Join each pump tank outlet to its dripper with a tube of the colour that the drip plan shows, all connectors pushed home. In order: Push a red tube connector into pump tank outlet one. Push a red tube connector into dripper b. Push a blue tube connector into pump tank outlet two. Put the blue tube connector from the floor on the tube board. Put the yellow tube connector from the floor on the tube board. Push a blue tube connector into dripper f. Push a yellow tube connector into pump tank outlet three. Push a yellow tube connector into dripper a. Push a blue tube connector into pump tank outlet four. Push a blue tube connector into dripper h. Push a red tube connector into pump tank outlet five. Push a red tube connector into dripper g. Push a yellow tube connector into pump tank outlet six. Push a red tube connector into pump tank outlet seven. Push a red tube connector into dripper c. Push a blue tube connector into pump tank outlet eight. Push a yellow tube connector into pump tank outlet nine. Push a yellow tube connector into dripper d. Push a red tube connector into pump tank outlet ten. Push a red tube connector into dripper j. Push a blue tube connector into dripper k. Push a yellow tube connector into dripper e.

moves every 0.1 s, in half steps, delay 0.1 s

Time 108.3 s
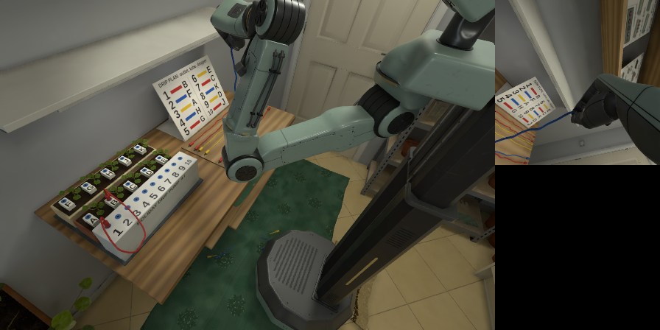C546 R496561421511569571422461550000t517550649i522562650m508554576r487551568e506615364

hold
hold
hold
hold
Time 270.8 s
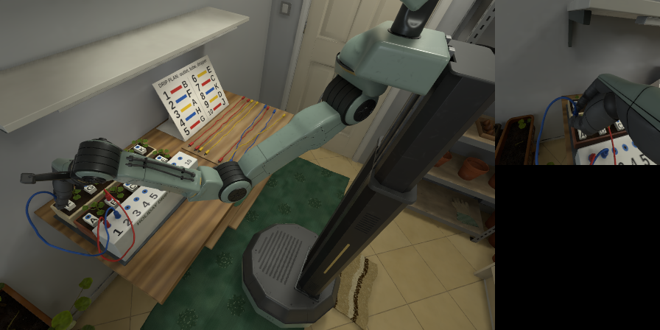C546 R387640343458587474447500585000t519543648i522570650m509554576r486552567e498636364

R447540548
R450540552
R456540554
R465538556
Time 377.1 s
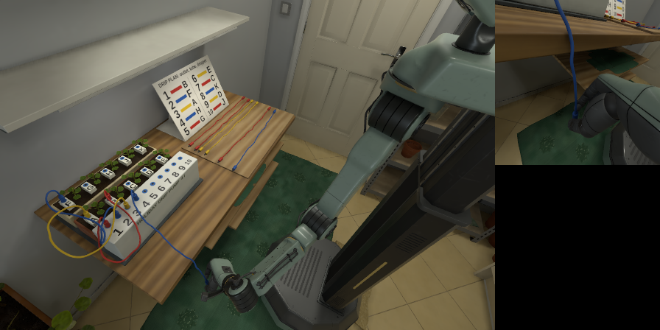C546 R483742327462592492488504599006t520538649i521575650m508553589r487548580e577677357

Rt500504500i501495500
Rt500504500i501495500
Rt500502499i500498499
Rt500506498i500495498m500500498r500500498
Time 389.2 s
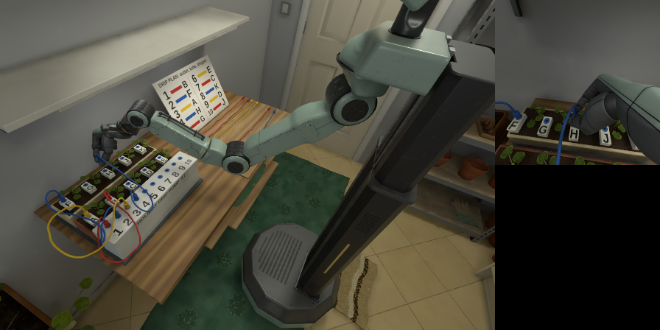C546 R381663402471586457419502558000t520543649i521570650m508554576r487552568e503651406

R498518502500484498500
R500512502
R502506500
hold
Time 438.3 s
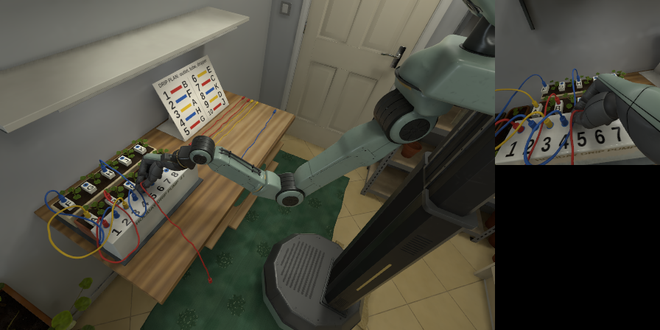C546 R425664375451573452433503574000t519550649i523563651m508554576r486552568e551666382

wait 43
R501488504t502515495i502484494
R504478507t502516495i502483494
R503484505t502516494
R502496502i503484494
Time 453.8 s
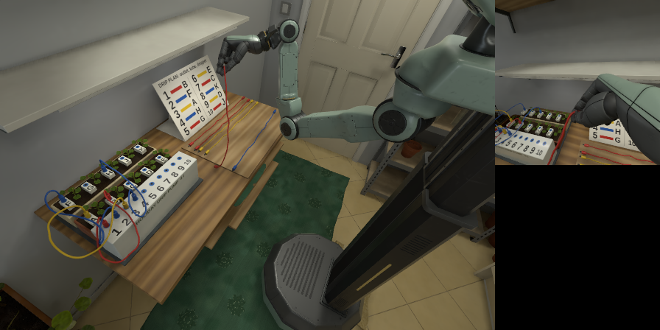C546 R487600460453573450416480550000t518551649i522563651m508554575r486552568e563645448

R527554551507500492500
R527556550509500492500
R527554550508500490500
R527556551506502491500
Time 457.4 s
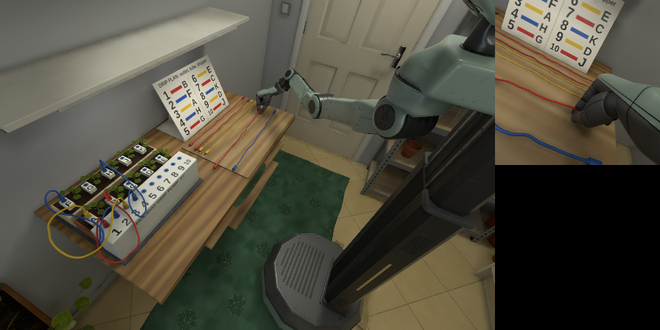C546 R537697551490598481411500546000t518551649i522563651m508554575r486552568e590632469

hold
hold
hold
hold
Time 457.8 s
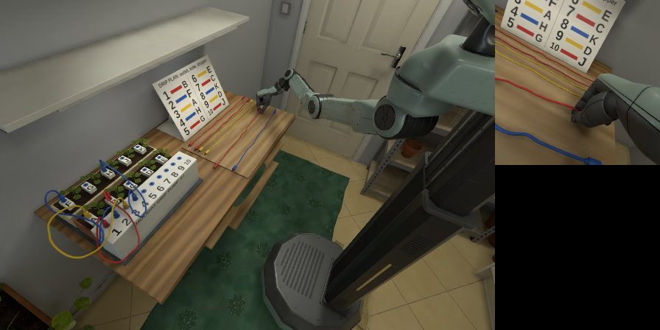C546 R537697552491598482411500546000t518551649i522563651m508554575r486552568e590632469

hold
R504502511504500499500
R511502524507500496500
R514502528509502496500
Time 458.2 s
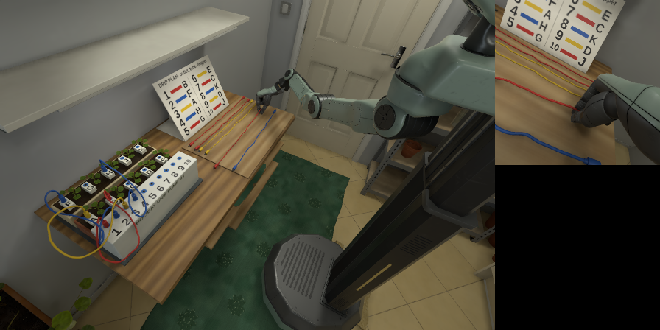C546 R537697553491598484411500546000t518551649i522563651m508554575r486552568e590630470

R516502529509502496500
R516502527509500494500
R514502526509500494500
R507502515t503509496i502489496m500499503r500499502
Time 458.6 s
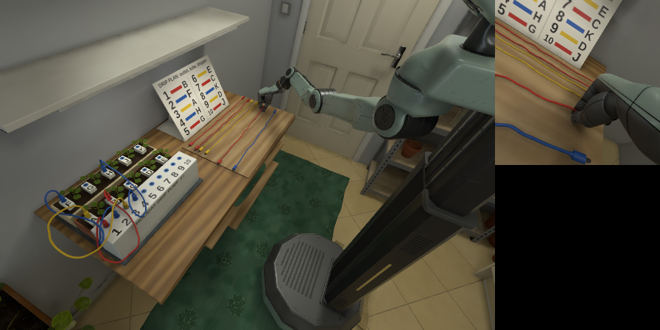C546 R541697559495599490412500547000t518551649i522563651m508554575r486552568e591625473

R503502505502500500500t502498499i500501499m500498509r500497507
Rt501490500i498509500m500501509r500498507
Rt501490500i498509500m500500510r500499507
Rt501491500i499508500r500499506
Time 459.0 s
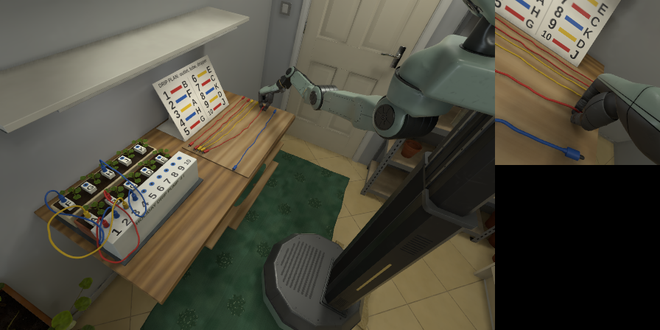C546 R542697561496600492412500547000t519546649i522567650m508554584r486549575e591624473

Rt500494500i499506500m500499504
Ri499505500
Rt500496500i499505500
Rt500493500i499508500
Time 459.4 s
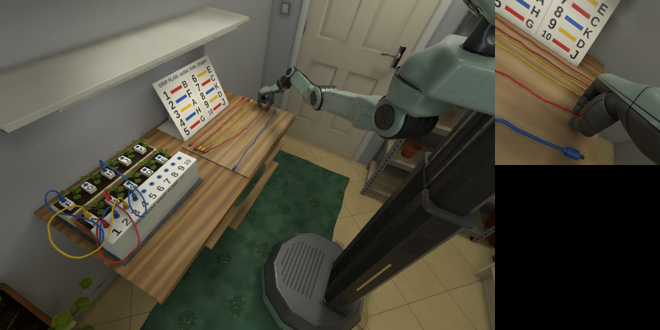C546 R542697561496600492412500547005t520539648i521573650m508553590r487548580e591624473

Rt500490500i499511500
Rt500491500
Ri499506501
Rt501505500i500498500m500500499
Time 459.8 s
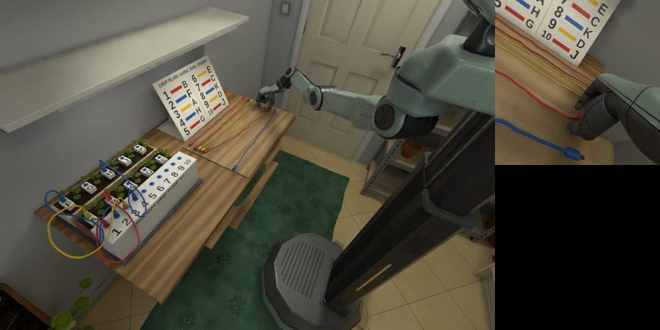C546 R542697561496600492412500547020t519529648i520583649m508553590r487548580e591624473

Rt501513499i501491499m500500496r500500497
Rt501518497i502486497r500500496
Rm500500496
Ri500493498m500500496r500500497
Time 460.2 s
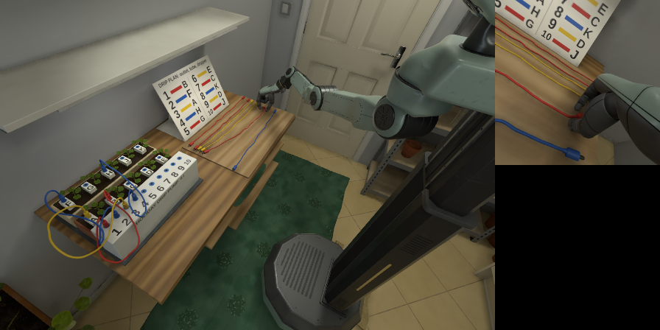C546 R542698561496600492412500547001t520543647i522573648m508553586r487548576e591624473

Rt499486503i498509503m500500503r500500504
Rt499482504i498512504m500500503
Rt499488502i499509502
Rt499498500m500500503
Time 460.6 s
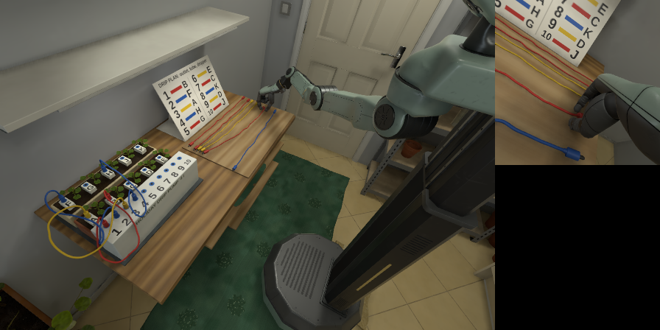C546 R542697561496600492412500547015t520532649i520579650m508553587r487548579e591624473

Rt500502500i499502500
Rt500501500
hold
hold
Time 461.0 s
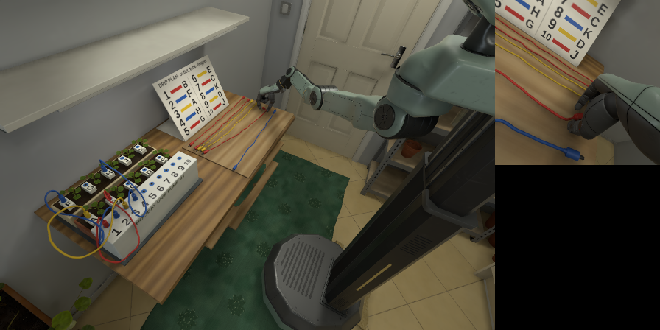C546 R542697561496600492412500547015t519532649i520581650m508552590r487548580e591624473

hold
hold
hold
hold
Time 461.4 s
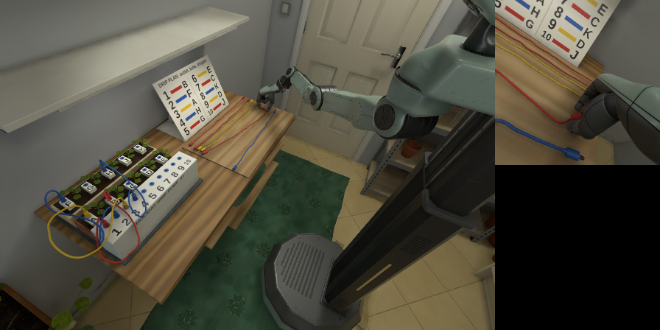C546 R542697561496600492412500547015t519532649i520581650m508552590r487548580e591624473

Ri499500500
Ri500499500
hold
hold
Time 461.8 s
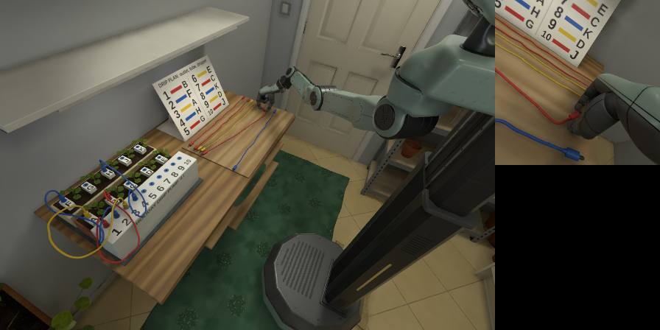C546 R542697561496600492412500547015t519532649i520581650m508552590r487548580e591624473

hold
hold
hold
hold
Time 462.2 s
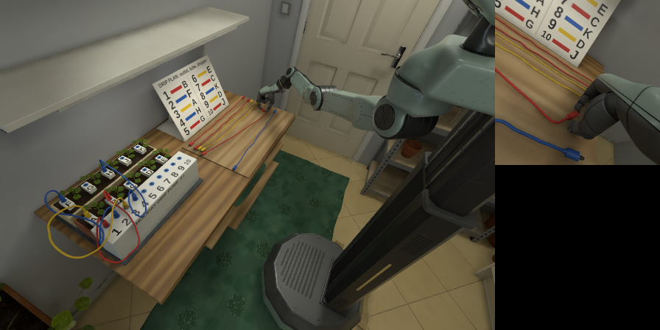C546 R542697561496600492412500547015t519532649i520580650m508552590r487548580e591624473

hold
hold
hold
Ri500499500
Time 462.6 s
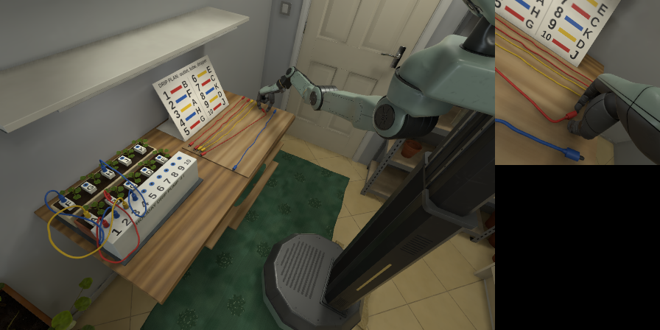C546 R542697561496600492412500547015t519532649i520580650m508552590r487548580e591624473

hold
hold
hold
hold
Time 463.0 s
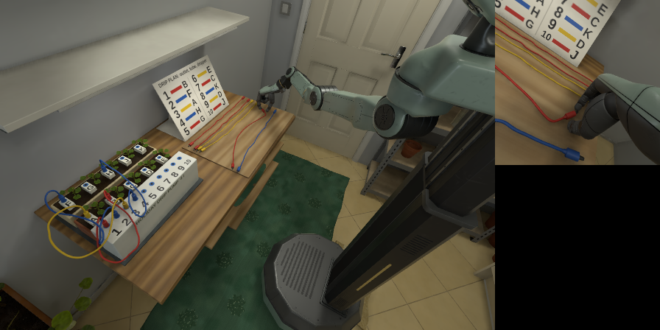C546 R542697561496600492412500547014t519532649i520579650m508552590r487548580e591624473

hold
hold
hold
hold
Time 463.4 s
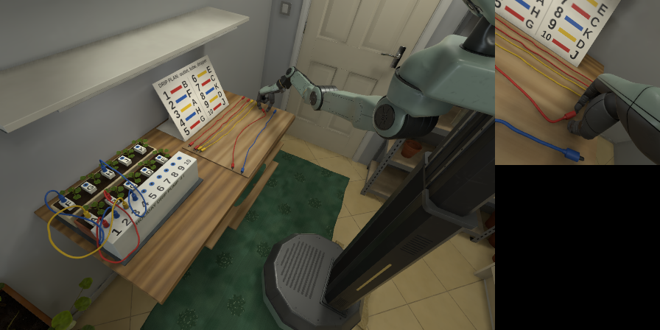C546 R542697561496600492412500547014t519532649i520579650m508552590r487548580e591624473

hold
hold
Ri500501500
hold
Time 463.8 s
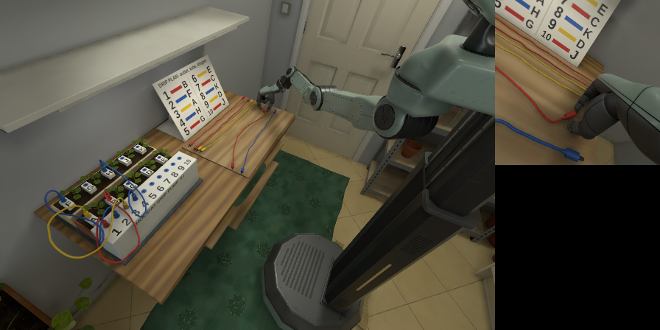C546 R542697561496600492412500547014t519532649i520579650m508552590r487548580e591624473

hold
hold
hold
hold
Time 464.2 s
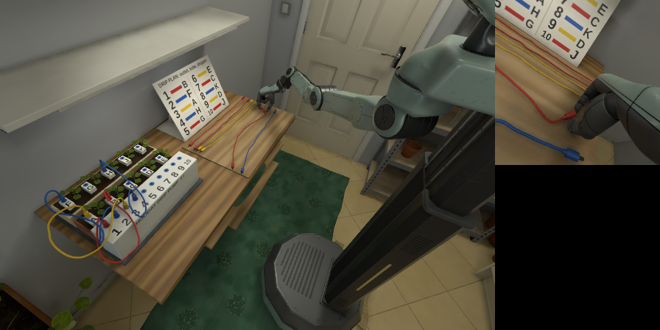C546 R542697561496600492412500547014t519533649i520580650m508552590r487548580e591624473

hold
hold
R500484498i499501500
R498468500502500500500t500502500i500499500
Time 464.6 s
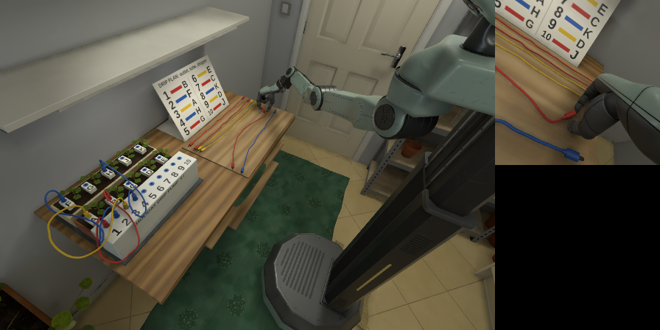C546 R542697561496600492412500547014t519533649i520580650m508552590r487548580e591626472

R498462498507500496500t500505500i500495500
R495466497513500495500t500505500
R495470495515500495500t500505500i501495500
R493472495521500492500t500504500i501495500
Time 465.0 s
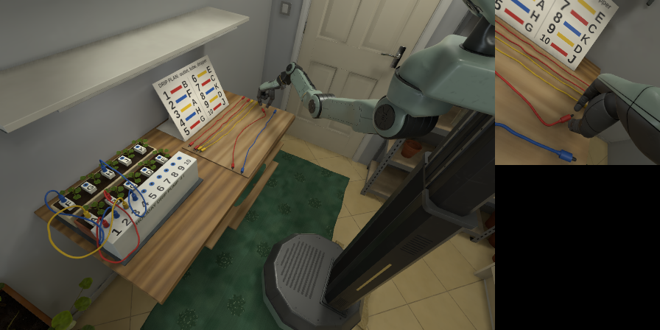C546 R541689561498600500412499547008t519537649i521576650m508552590r487548580e590636467

R491476494527502490500t500504500i501495500
R490480492530502489500t500504500i500495500
R491480494530502488500t500504500i500496500
R491480494532502487500t500505499i500495499m500500499r500500499
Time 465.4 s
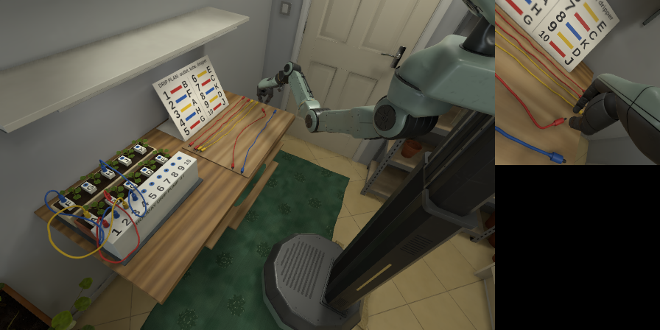C546 R540684561506598520412495548000t520542649i521570650m508552590r487548580e588648457

R491482496532502487500t500501500i500499500m499500500r501500500
R491484494532502487500t500501500i500498500m499500500r501500500
R491484494532502489500t500505498i501494498m500500498r500500499
R491484494532500489500t500501500i500501500m501500500r499500500
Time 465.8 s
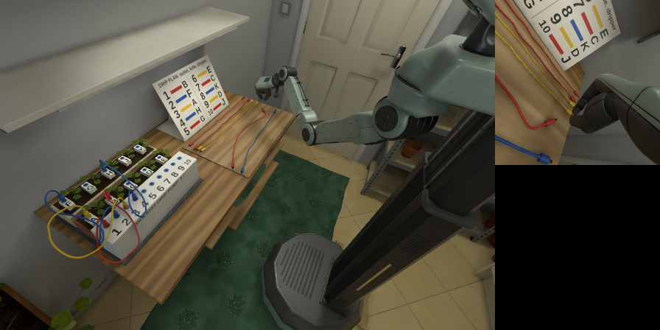C546 R538679561515589543412492548000t520545649i522566650m507552589r487548580e586657447

R491484496530500488500t500499501
R493490497519502492500
Rt500499500i500501500
R500500500502500500500
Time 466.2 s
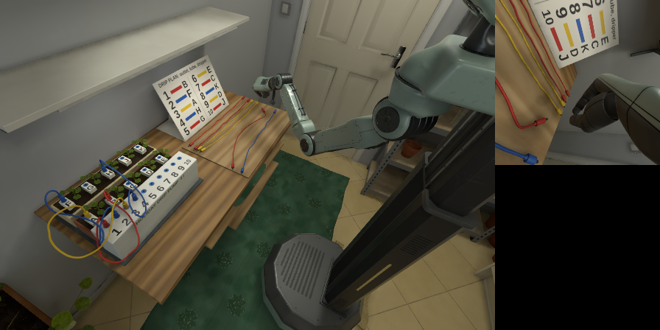C546 R537676560521579558412489547000t520545649i522568650m508552589r486548579e585661442

hold
R502500500500498500500
R505508495500486500500
R510516490500474500500
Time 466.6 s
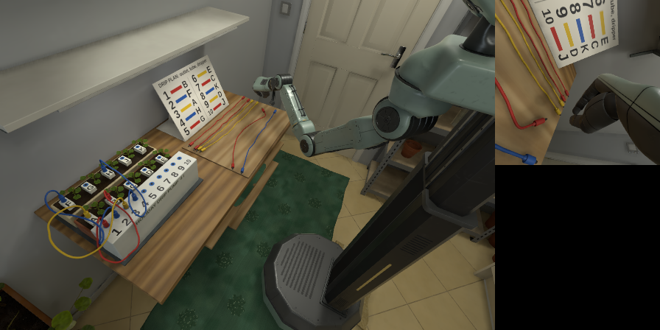C546 R537676560520578559411489545000t520545648i522568650m508552589r486548579e586662442

R514518487500466500500
R516516488500466500500
R514520487498466500500
R514522487498464500500
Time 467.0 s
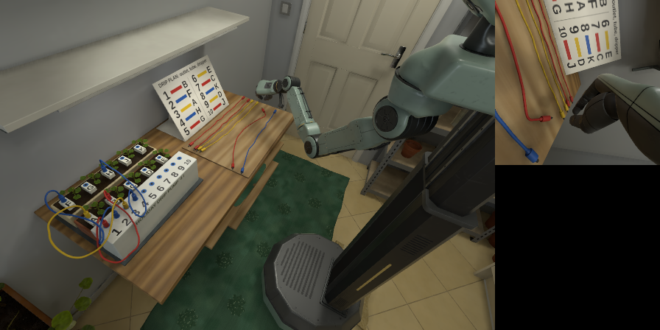C546 R539680558506578562403490522000t520545648i522568650m508552589r486548579e592663442

R514518489498464500500
R514518489498466500500
R514518489500466500500
R514520489500466500500
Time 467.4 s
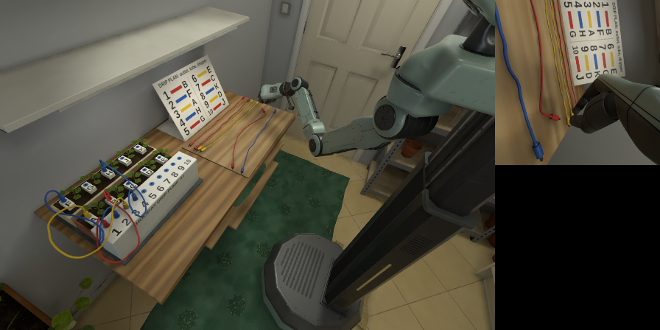C546 R541684555489578561401490495000t520545648i522568650m508552589r486548579e597662445

R514520489498466500500
R512522489498466500500
R511528492500472500500
R509536492500478500500
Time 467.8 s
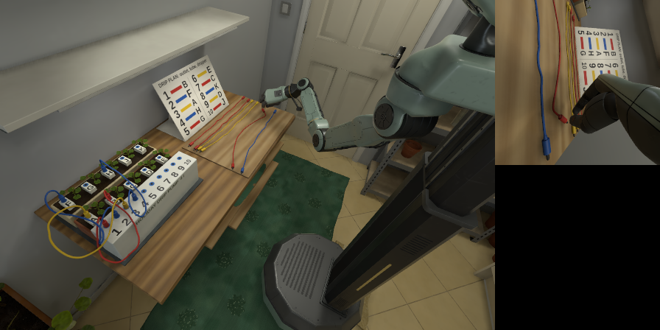C546 R543689552473578557405490470000t520545648i522568650m508552589r486548579e600658450

R505538497
R500532500
R494520509
R490506522
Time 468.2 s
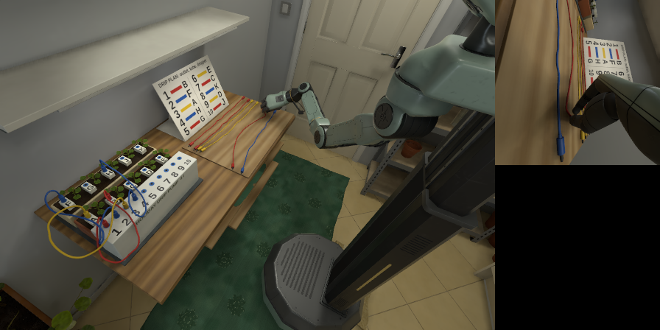C546 R544697552469578554408489463000t520545648i522568650m508552589r486548579e600657451

R492500530500512500500
R494498530500524500500
R496500528500530498500t500504499i500496499m500500499r500500499
R497500525500532500500t501506498i501494498m500500496r500500497
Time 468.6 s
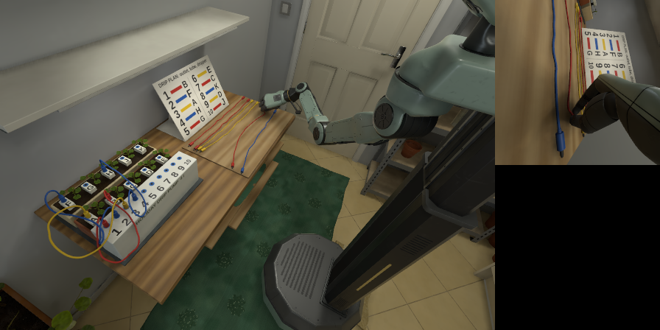C546 R543697558476578557404489474000t519545648i522568650m508552589r486548579e598656452

R499500523500534500500t501506498r500500496
R500500520500534500500t500504499m500500496
R504500518498534500500m500500496r500501497
R503498516498534500500
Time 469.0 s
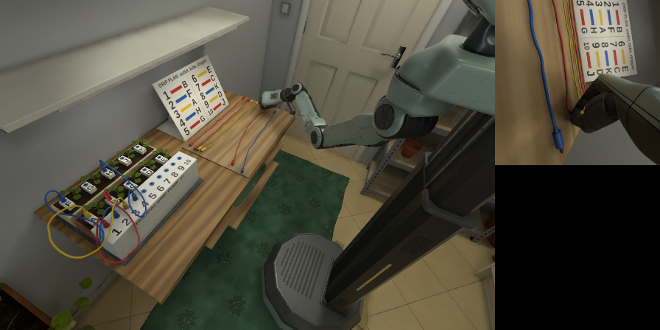C546 R543697563491579560401489499000t520548648i522565649m508553584r486548575e596658449

R506500517498534500500r500501498
R508500517498534500500
R510498520498532500500i500497499
R516498525496532501500
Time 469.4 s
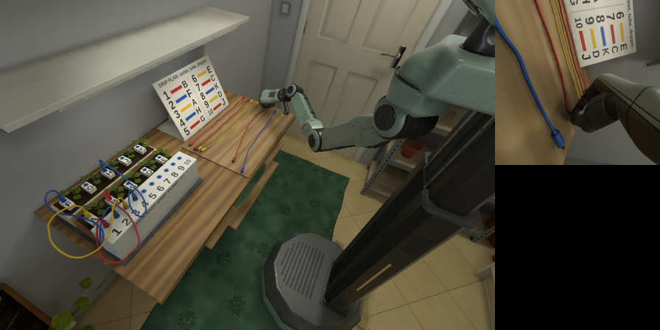C546 R545697567506581559404489525000t519548648i522565649m508553582r486550573e593659447

R519500531496530501500t501503499
R519500531496526501500m500500499r500500499
R512500520498518500500
hold
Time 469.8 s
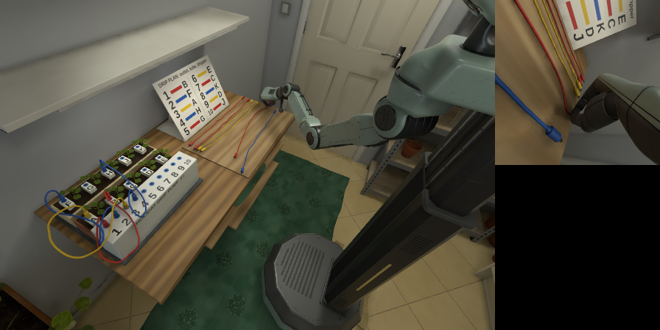C546 R550697574518583553412489546000t520549647i522564649m508553582r486550573e591656450

hold
hold
hold
hold
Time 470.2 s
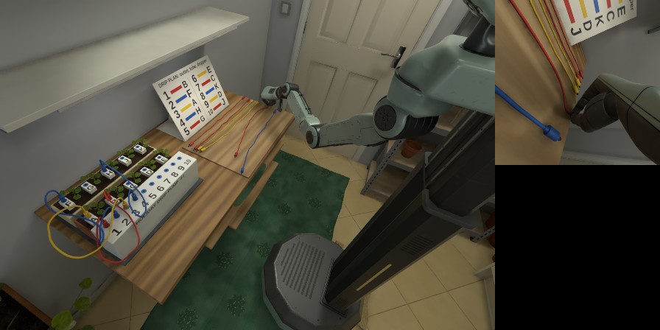C546 R550697574518583553412489547000t520549647i522564649m508553581r486550572e591657450

R508502509
R516504517
R518504519
R516502517i500499500
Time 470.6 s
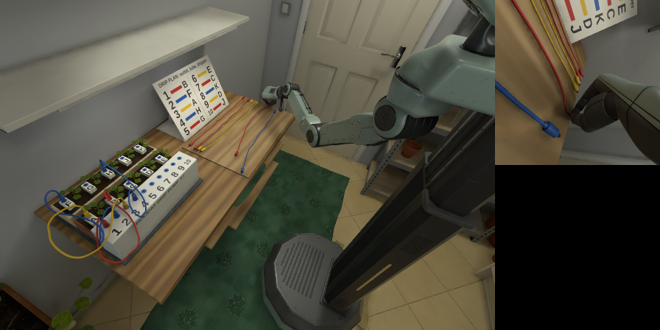C546 R552697576518582553412489547000t520550647i522563648m508553581r486550572e592655452

R510500510t500496501i500503501m500500501r500500501
Rt500488501i499510501m500500505r500499505
R500498500t500484501i498515501m500500506r500499507
Rt500487501m499500506r500499506
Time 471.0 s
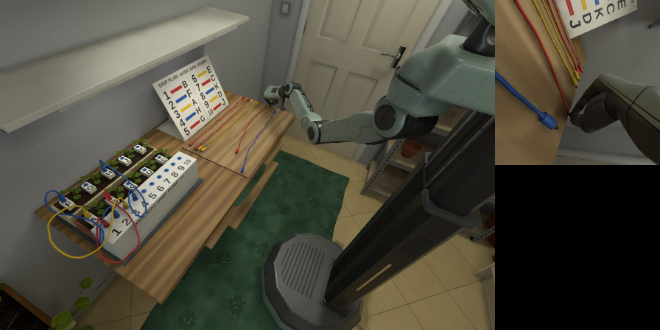C546 R554698578518583553412490547000t520543648i522570649m508552585r486549575e593654453

Rm499500503
Rm500500502
hold
hold
